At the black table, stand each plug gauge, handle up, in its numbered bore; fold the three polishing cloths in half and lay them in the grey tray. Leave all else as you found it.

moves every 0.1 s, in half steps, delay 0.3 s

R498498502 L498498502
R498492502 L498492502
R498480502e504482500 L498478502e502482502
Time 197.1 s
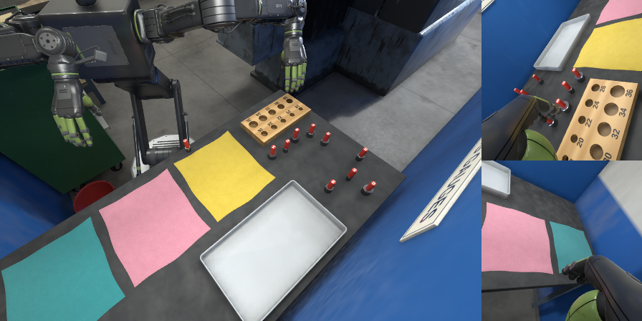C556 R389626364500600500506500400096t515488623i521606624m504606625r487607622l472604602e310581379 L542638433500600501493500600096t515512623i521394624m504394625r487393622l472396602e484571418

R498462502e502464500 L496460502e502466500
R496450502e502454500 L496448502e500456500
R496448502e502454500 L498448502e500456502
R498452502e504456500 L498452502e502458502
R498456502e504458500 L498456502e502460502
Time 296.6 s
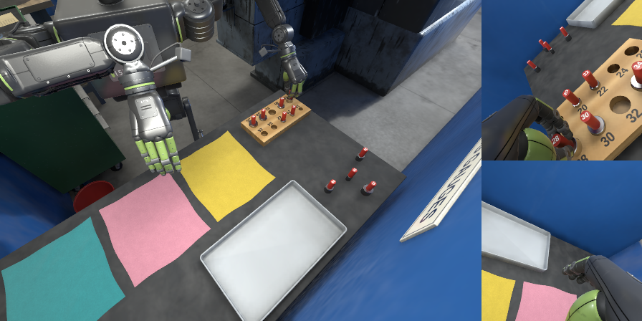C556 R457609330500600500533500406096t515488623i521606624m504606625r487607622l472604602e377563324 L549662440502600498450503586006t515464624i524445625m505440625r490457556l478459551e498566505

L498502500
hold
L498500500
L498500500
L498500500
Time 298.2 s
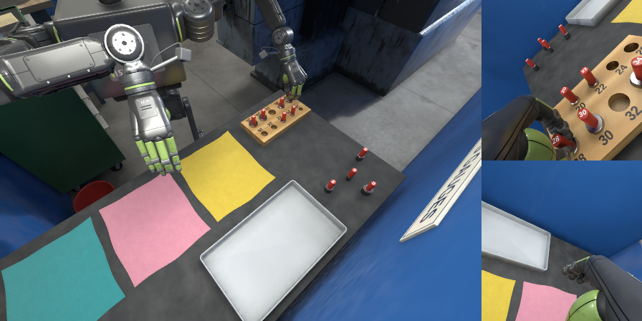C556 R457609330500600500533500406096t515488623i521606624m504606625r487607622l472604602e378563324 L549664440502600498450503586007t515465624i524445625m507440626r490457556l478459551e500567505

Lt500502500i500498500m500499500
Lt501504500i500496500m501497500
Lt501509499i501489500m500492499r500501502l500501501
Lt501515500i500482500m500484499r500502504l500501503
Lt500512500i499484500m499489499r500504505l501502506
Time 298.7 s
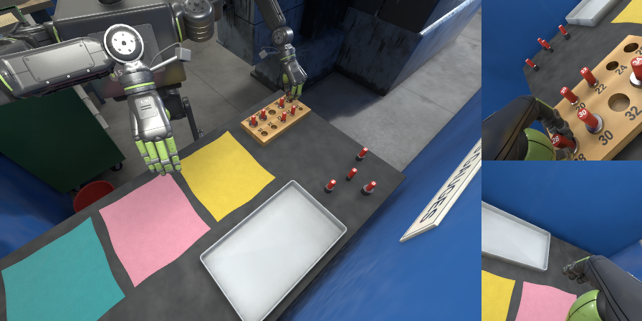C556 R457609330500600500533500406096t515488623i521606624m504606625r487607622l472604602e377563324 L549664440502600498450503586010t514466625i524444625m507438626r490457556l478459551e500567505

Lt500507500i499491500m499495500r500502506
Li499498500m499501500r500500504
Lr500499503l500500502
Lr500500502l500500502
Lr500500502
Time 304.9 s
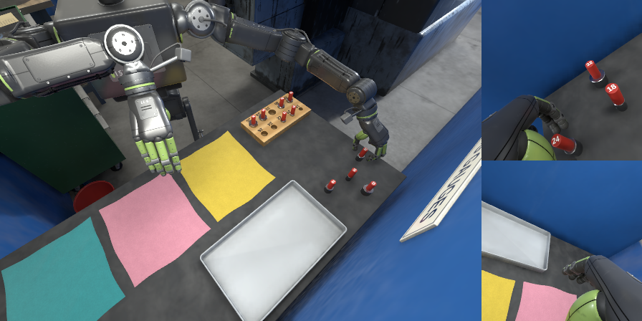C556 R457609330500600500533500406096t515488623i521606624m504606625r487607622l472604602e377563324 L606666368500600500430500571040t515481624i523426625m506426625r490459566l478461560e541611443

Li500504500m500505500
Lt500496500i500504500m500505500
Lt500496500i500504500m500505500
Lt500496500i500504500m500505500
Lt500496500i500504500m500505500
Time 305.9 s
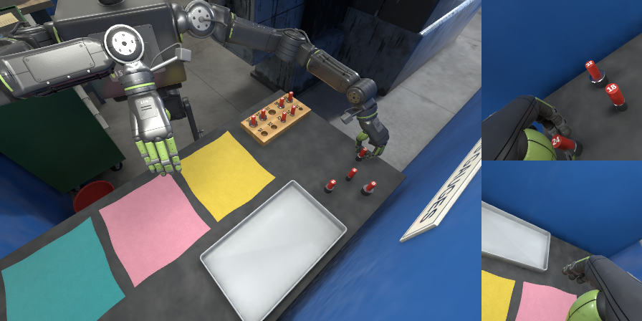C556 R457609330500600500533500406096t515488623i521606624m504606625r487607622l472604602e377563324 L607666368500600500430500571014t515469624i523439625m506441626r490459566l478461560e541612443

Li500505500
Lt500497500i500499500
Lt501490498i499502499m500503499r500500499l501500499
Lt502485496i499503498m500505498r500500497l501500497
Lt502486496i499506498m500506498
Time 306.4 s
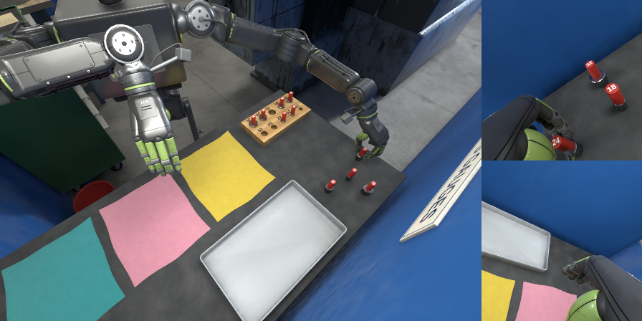C556 R457609330500600500533500406096t515488623i521606624m504606625r487607622l472604602e377563324 L607666368500600500430500571012t515470625i524444626m506441625r490459566l478461560e541611443

Lt501487496m500507497r500500497l501500497
Lt501486496i499507498m499508497r500500497l501500497
Lt501486495
Lt501485495i498507497r500500497l500500498
L498492502m500508496r499500497l500500498
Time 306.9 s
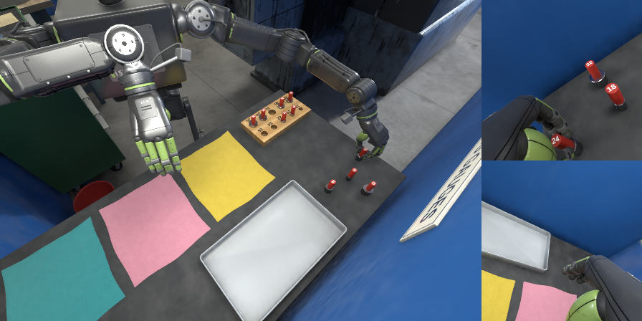C556 R457609330500600500533500406096t515488623i521606624m504606625r487607622l472604602e377563324 L606666368500600500430500571009t516466624i524444625m507441625r490459562l479461556e541612443

L498484502t501485495i498507497l500500498
L498470500m500509496r500499498l500499498
L496454500r500499498
L496438502t501484494i499508497l500499499
L496424502t501482494i499509497m500510496r500499499l500499499
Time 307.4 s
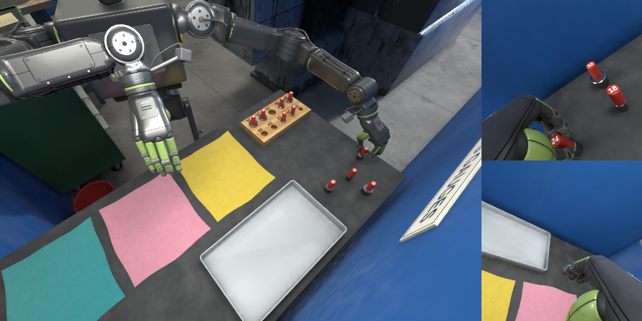C556 R457609330500600500533500406096t515488623i521606624m504606625r487607622l472604602e377563324 L607665368500600500430500571008t516466624i523444625m506442625r490460558l479461553e541611443

L488422508500502500500t501481493
L468428517500508500500m499511495r500499499l500499499
L445446526498514498500r499499499e502410566
L427470534498516498500e498358570
L415490538500518500500
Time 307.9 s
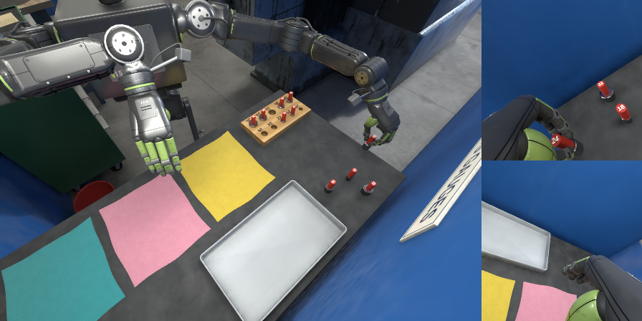C556 R457609329500600500533500406096t515488623i521606624m504606625r487607622l472604602e377563324 L605647368500600500431500572008t516466624i524445625m507441625r490458556l478459551e543604446

L411498540498516502500
L409500541498516502500
L411498544498516502500
L411498542498516500500
L411498542500516500500
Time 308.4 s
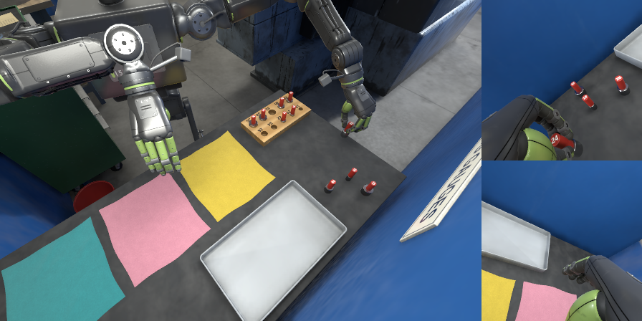C556 R457609330500600500533500406096t515488623i521606624m504606625r487607622l472604602e377563324 L584643377501600499442501582007t516465624i524445625m505442625r490458556l478458551e540570461

L409498541500518500500
L409496539498518500500
L409498539500516502500
L409498539500516502500
L409500539500518500500
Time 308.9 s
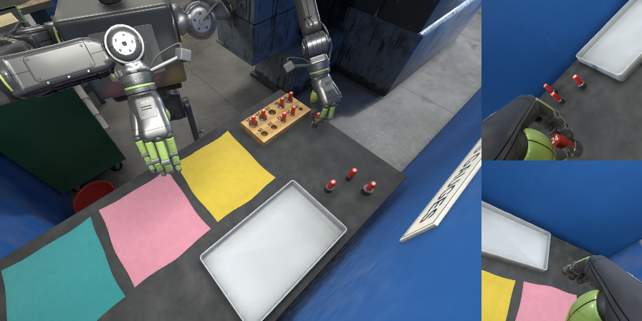C556 R457609330500600500533500406096t515488623i521606624m504606625r487607622l472604602e377563324 L561643389502600498456502590007t516465624i524445625m505442625r490458556l478458551e530550467

L409500539498518500500
L417508538500514500500
L435530528500510500500
L457546519500508500500
L480548507
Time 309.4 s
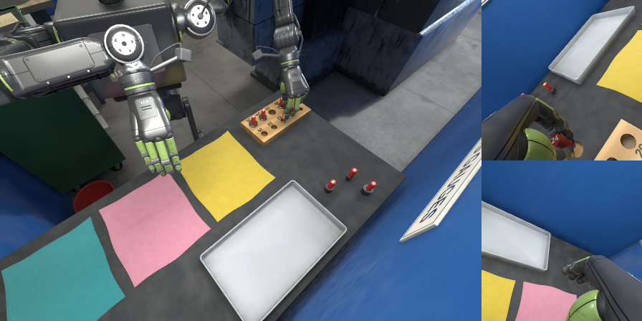C556 R457609330500600500533500406096t515488623i521606624m504606625r487607622l472604602e377563324 L537643399501600497470504595007t516465624i524445625m505442625r490458556l478458551e520546479

L494542502
L498528500t500483494i497508497m500512494r500499500
L496514500
L496504500
hold
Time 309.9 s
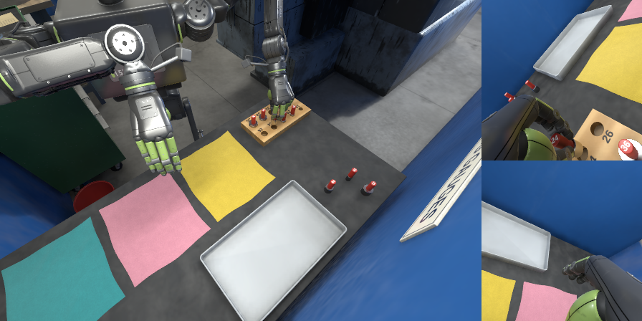C556 R458609330500600500533500406096t515488623i521606624m504606625r487607622l472604602e378563324 L530655402501600496474504597007t516465624i524445625m505442625r490458556l478458551e520561488

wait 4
L498498500
hold
L498498502
hold
hold
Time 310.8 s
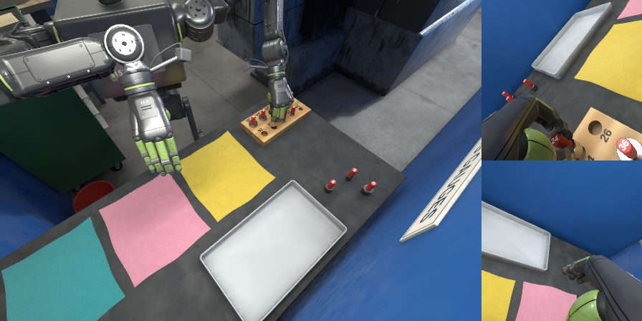C556 R457609330500600500533500406096t515488623i521606624m504606625r487607622l472604602e377563324 L530656402501600497474503597007t515466624i523445625m506442625r490457556l478458551e521564488

hold
L498498500
L498500500
L498502502
L498504504
L498504502498500498500
L498504502
L498502502
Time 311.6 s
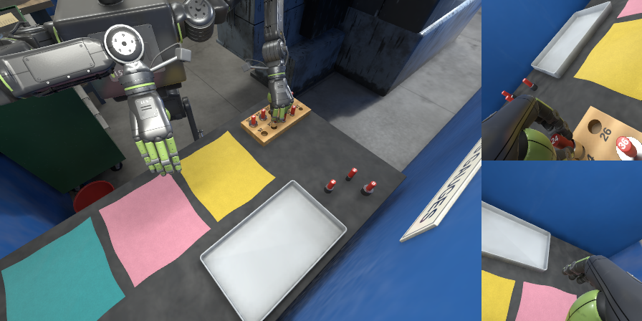C556 R457609330500600500533500406096t515488623i521606624m504606625r487607622l472604602e377563324 L530657402501600497474503597007t515466624i523445625m506442625r490457556l478458551e521564488

L498502502
L498500502
L498500502
L498500502
L498500500
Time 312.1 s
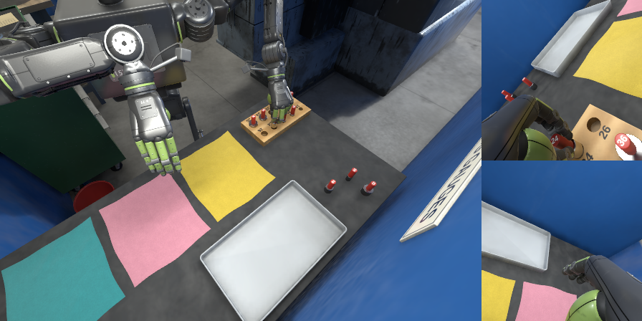C556 R457609330500600500533500406096t515488623i521606624m504606625r487607622l472604602e377563324 L530659403502600496474504597007t515466624i523445625m506442625r490457556l478458551e521567489

L498500500
L498500502
L496500502
L496500500
L496500500
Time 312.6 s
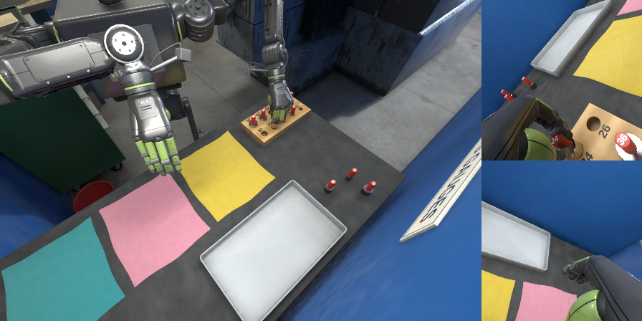C556 R457609330500600500533500406096t515488623i521606624m504606625r487607622l472604602e377563324 L531659403502600496474504597007t515466624i523445625m506442625r490457556l478458551e522567489

L498502502
L498504502
L498504502
L498504500
L496504500t499483494m500512493
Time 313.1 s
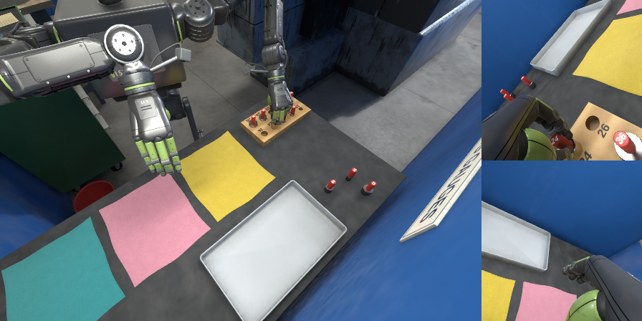C556 R457609330500600500533500406096t515488623i521606624m504606625r487607622l472604602e377563324 L530660403502600496474504597007t515466624i523445625m506442625r490457556l478458551e522568489

L496506502
L498504502
L498502502
L498502502
L498502502
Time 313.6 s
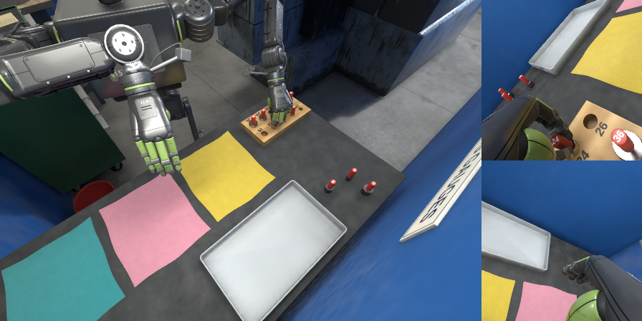C556 R457609330500600500533500406096t515488623i521606624m504606625r487607622l472604602e377563324 L530663403502600496474504597008t514466624i523445625m507442625r490457556l478458551e522570489

L496502502
hold
L498500500
L498500502t502482494i499506497
L496500502
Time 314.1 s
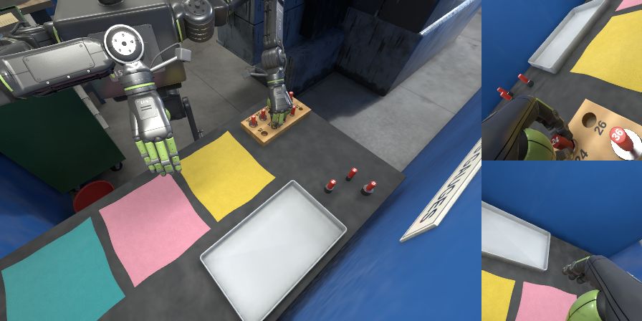C556 R457609330500600500533500406096t515488623i521606624m504606625r487607622l472604602e377563324 L530664403502600496474505597008t514466624i523446625m507442625r490457556l478458551e523572489

L496500502
L496502502
hold
L498496502
hold
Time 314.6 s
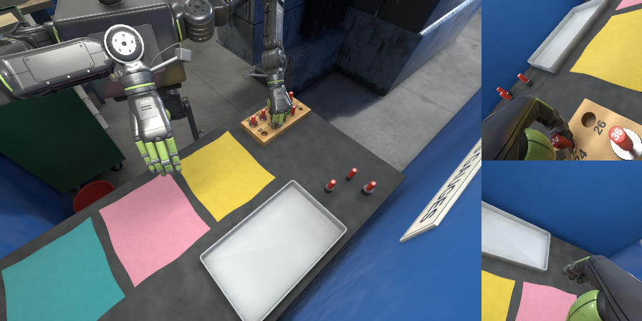C556 R457609330500600500533500406096t515488623i521606624m504606625r487607622l472604602e377563324 L530664403502600496474505597008t514466624i524446624m507441624r490457556l478458551e523572489

hold
hold
hold
hold
Lt502487496i499504498m499509496
Lt500496499i500501500m500503499
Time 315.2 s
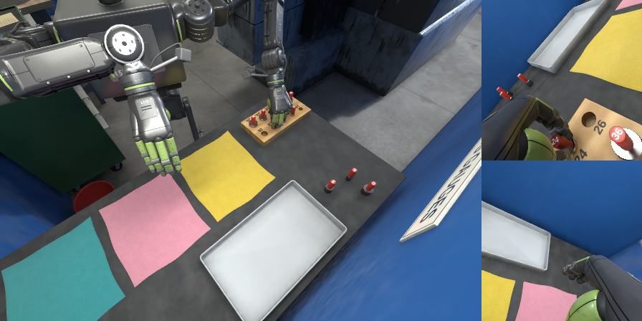C556 R457609330500600500533500406096t515488623i521606624m504606625r487607622l472604602e377563324 L531664403502600496474504597008t514466624i524446624m507441624r490457556l478458551e523572489

Lt500501500i500499500m500499500
Lt500503500i500497500m500497500
Lt500505500i500494500m500495500
Lt500515500i502482500m500484500r500501502l500501501
Lt500512500i500484501r500502506l501502505
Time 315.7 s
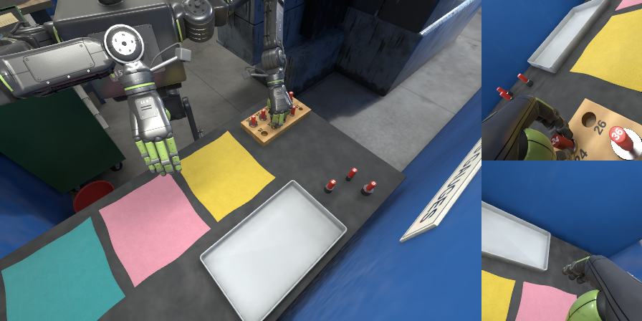C556 R457609330500600500533500406096t515488623i521606624m504606625r487607622l472604602e377563324 L531664403502600496474504597011t515468624i524444625m507440625r490457556l478458551e523572489

Lt500508500m500492501r500501504l500502504
Lt500501500m499499500r500501506l501501506
Lr500501505
Ll501500504
hold
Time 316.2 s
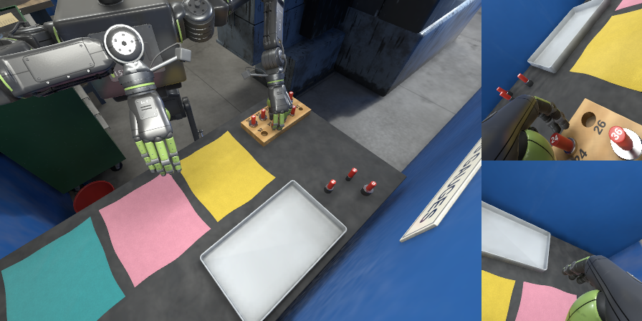C556 R457609330500600500533500406096t515488623i521606624m504606625r487607622l472604602e377563324 L530664403502600496474504597040t514481624i524426625m507425625r490459561l478460555e523572489

Lr500500501
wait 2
L496490500
L496478500
L498464502
L500450500
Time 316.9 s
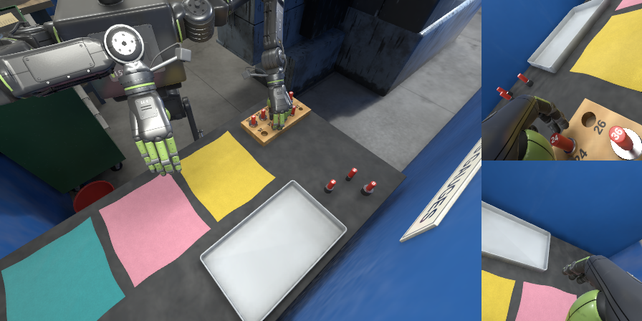C556 R457609330500600500533500406096t515488623i521606624m504606625r487607622l472604602e377563324 L530664403502600496474504597039t514480625i524426625m506426625r490460566l479461559e523572489

L506442486500496500500
L517442468500492500500
L530462445500488500500
L542486427500486500500
L548496417500484502500
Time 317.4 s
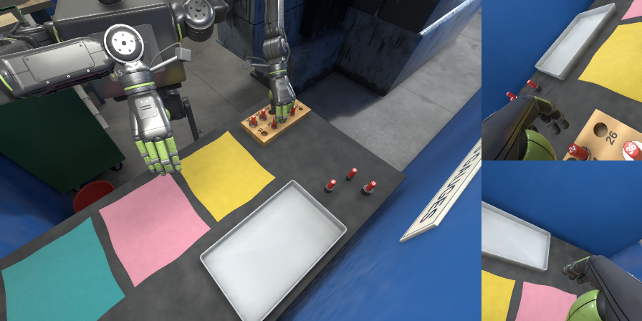C556 R457609330500600500533500406096t515488623i521606624m504606625r487607622l472604602e377563324 L532652401502600496472504596039t514480625i524426625m506426625r490460566l479461559e521562488

L550496417502484500500
L546496419502484500500
L546496419500484500500
L546496419500484498500
L546496419500484498500
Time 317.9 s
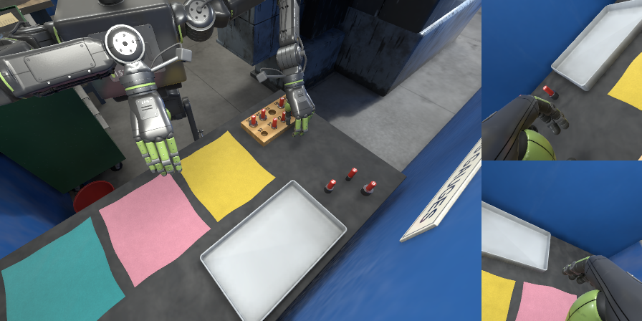C556 R458609330500600500533500406096t515488623i521606624m504606625r487607622l472604602e378563324 L545649380501600498459502591039t514480625i524426625m506426625r490460566l479461559e533570475

L548496419500484500500
L548496421500484500500
L548498419500484500500
L546498421502486498500
L542502427502486498500e502536418
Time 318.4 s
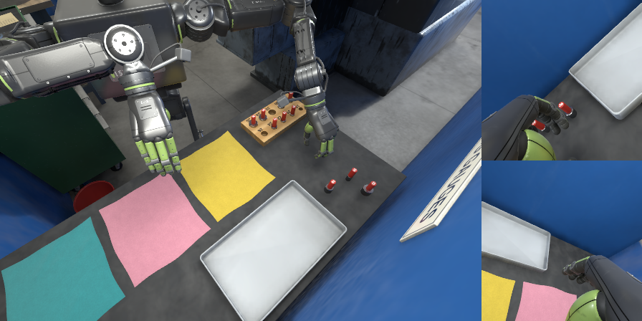C556 R457609330500600500533500406096t515488623i521606624m504606625r487607622l472604602e377563324 L558649357500600499446501584039t514480625i524426625m506426625r490460566l479461559e543587457

L536508437500488498500e498528426
L525522459e495524450
L513532478e495520472
L504528494e498508484
L500518500e498508496
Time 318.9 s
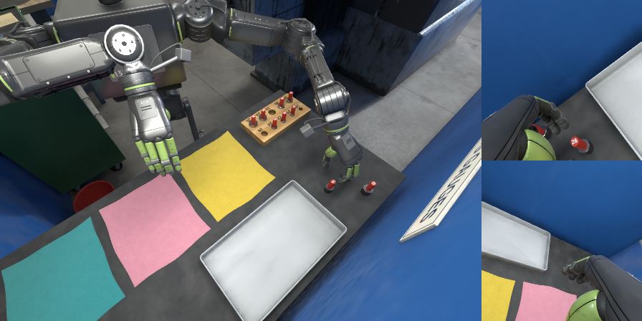C556 R457609329500600500533500406096t515488623i521606624m504606625r487607622l472604602e377563324 L570651338499600500436499577039t514480625i524426625m506426625r490460566l479461559e545599434

L500506502e498508500
Le500500494
L496496500500498500500
L498496502
hold
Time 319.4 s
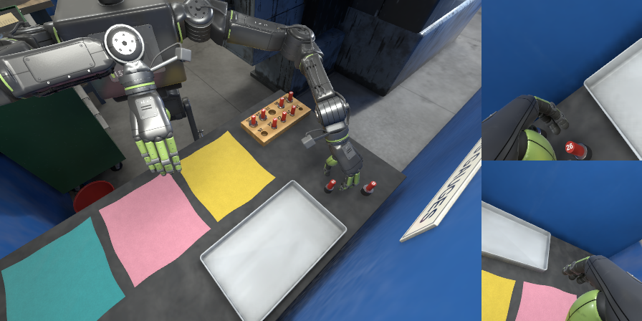C556 R457609330500600500533500406096t515488623i521606624m504606625r487607622l472604602e377563324 L572657336500600500436500577039t514480625i524426625m506426625r490460566l479461559e544602430

hold
L498502502
L496508502
L496518502
L498524502
L498526504
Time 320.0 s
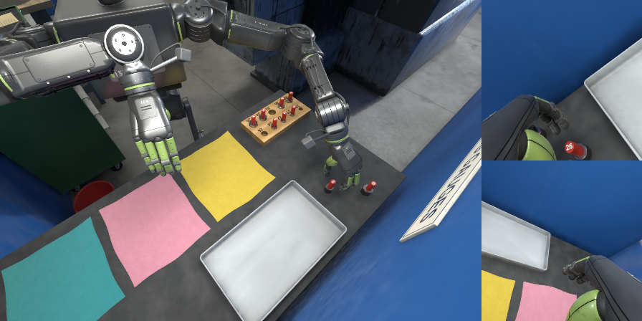C556 R457609330500600500533500406096t515488623i521606624m504606625r487607622l472604602e377563324 L572658336500600500435500576039t514480625i524426625m506426625r490460566l479461559e544602430

L498524504
L498518502
L498510500
hold
L496498502
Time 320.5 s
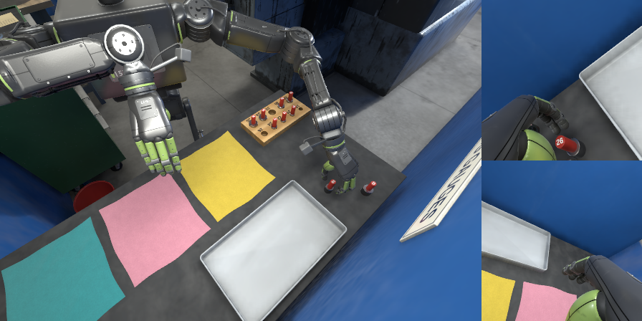C556 R457609330500600500533500406096t515488623i521606624m504606625r487607622l472604602e377563324 L572665336500600500435500576039t514480625i524426625m506426625r490460566l479461559e544604430

hold
hold
Lt501494500i500505500m500504500
hold
Li500506500m500504500
Lt500495500i500506500m500504500
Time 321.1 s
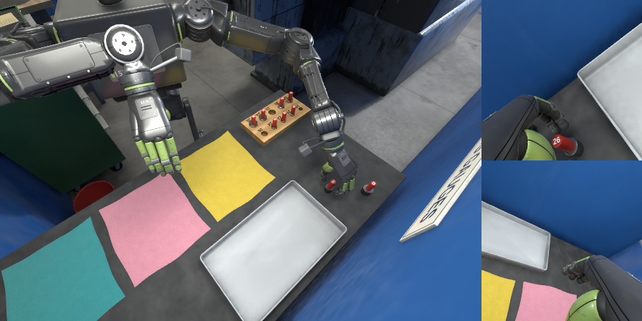C556 R457609330500600500533500406096t515488623i521606624m504606625r487607622l472604602e377563324 L572666336500600500435500576039t515480625i524426625m506426625r490460566l479461559e543605430

Lt500496500i500506500m500504500
Lt500495500i500506500m500504500
Lt500495500i500506500m500504500
Lt500496500i500506500m500504500
Lt500495500i500506500m500504500
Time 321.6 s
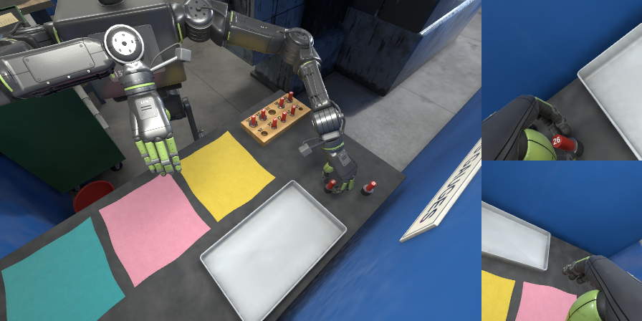C556 R457609330500600500533500406096t515488623i521606624m504606625r487607622l472604602e377563324 L572666336500600500435500576022t515472625i524436626m506433625r490460566l479461559e543605430

Lt500495500i500506500m500504500
Lt499500499i500506499m500504500
Lt500501499i499501499m500505500
Lt500493498i499504499m500501499
Lt502484496i498505498m500503498r500500498l500500498
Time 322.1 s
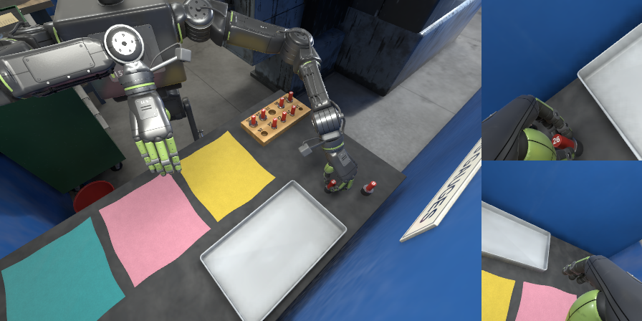C556 R457609330500600500533500406096t515488623i521606624m504606625r487607622l472604602e377563324 L572666336500600500435500576010t515466625i525443626m506438625r490460566l479461559e543605430

Lt502478493i498509497m500505497r500500497
Lt502484495i498508497l501500497
Lr500500497
Lm500508496r500500497l501499498
Ll500500498
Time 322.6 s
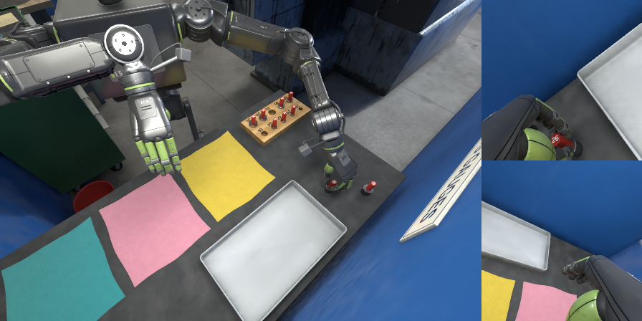C556 R457609330500600500533500406096t515488623i521606624m504606625r487607622l472604602e377563324 L572666336500600500435500576007t515464624i524445626m506438625r490460564l479461558e543605430

Lt502485495i498508497r500500497l500500498
Ll500500498
Lt502484495m500509497r500499497l500499498
L498488502t502484494l500499498
L498476502t502483494i498508497r500499498l500499498
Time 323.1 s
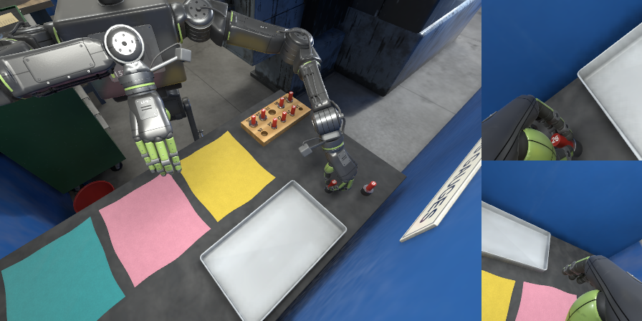C556 R457609330500600500533500406096t515488623i521606624m504606625r487607622l472604602e377563324 L572666336500600500435500576007t515464624i524446625m506439625r490460560l479460554e543605430

L498460500m499510496r500499498
L496446500m499510495l500499499
L498428502t502482493i498509496m499511495r499499499
L494418506500504500500r499498499
L479424523500512498500
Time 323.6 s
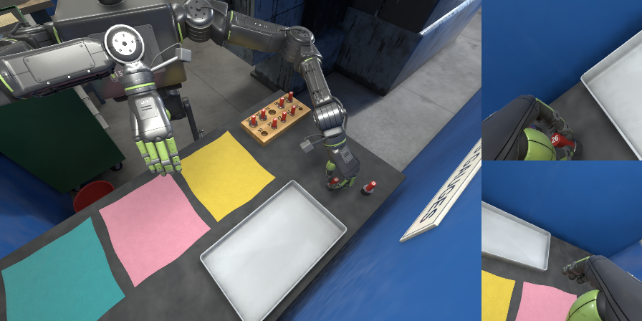C556 R457609330500600500533500406096t515488623i521606624m504606625r487607622l472604602e377563324 L572661336500600500435500576006t515464624i524446625m506438625r490458556l478459551e544603430

L461440543498518498500i497507498r500499500
L446466561498520500500
L436486572500522500500
L432496574500522500500
L432498574500522500500
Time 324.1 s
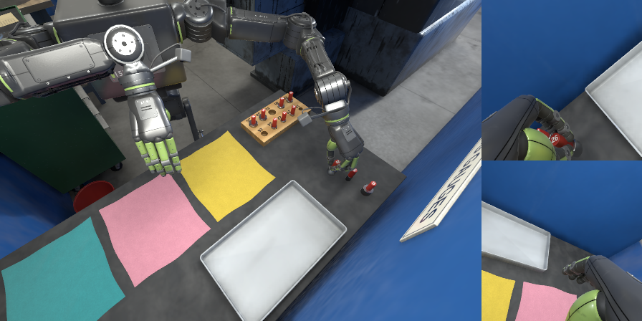C556 R457609329500600500533500406096t515488623i521606624m504606625r487607622l472604602e377563324 L566643342501600499443502582005t515463624i524448625m505438625r490457556l478458551e545597438

L432500574500522502500
L434500574498520502500
L434498576498520500500
L432498576500522500500i499506497m500512494e466452567
L434498574500522500500
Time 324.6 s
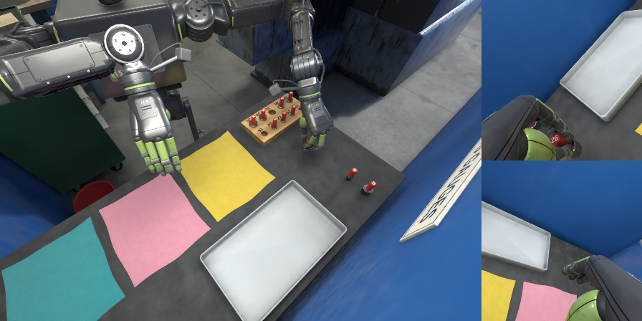C556 R457609330500600500533500406096t515488623i521606624m504606625r487607622l472604602e377563324 L549643362501600498461502592005t515463624i523448625m505438625r490457556l478458551e542585459

L434498574498522500500
L434500574500522500500
L436502570500520502500
L446520559500516502500
L461540543500512500500
